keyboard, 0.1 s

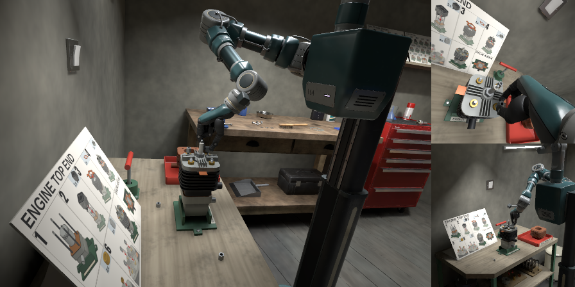R 5 239 710, 0 100 1, -99 0 13, 1, tips 15 35 123, 16 58 125, 7 45 63, -11 43 56, -22 41 51. Base. Camera 1265, 4 30 95, 99 -12 0

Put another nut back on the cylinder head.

> f1 x1
